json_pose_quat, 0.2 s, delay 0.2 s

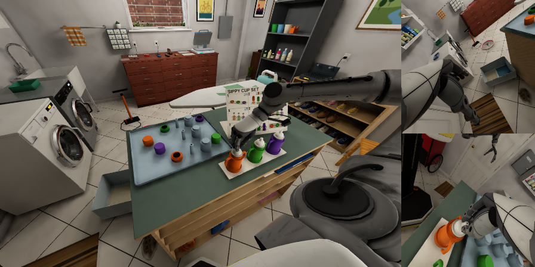R 420 -373 151, 8 7 -99, 4 100 7, 3, tips 17 39 134, 26 61 136, 7 56 134, -11 47 60. L 425 524 251, 0 0 -100, -100 0 0, 104, tips 9 10 133, 25 -112 135, 6 -113 135, -11 -113 131. Base. Head -27 40. Camera 128 -38 574, 68 -35 -64, -45 -89 0
{"right": {"position": [0.420, -0.373, 0.151], "rotation": [0.038, 0.023, 0.998, 0.035], "gripper": 0.003, "thumb": [0.017, 0.039, 0.134], "index": [0.026, 0.061, 0.136], "middle": [0.007, 0.056, 0.134], "ring": [-0.011, 0.047, 0.060]}, "left": {"position": [0.425, 0.524, 0.251], "rotation": [0.000, 0.708, -0.707, -0.001], "gripper": 0.104, "thumb": [0.009, 0.010, 0.133], "index": [0.025, -0.112, 0.135], "middle": [0.006, -0.113, 0.135], "ring": [-0.011, -0.113, 0.131]}, "base": [0.000, 0.000, 0.000], "head": [-0.472, 0.699]}

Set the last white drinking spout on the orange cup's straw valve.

{"right": {"rotation": [0.038, 0.018, 0.998, 0.035], "gripper": 0.004, "index": [0.026, 0.062, 0.136], "middle": [0.007, 0.057, 0.134]}, "left": {"rotation": [0.001, 0.708, -0.707, -0.001]}}
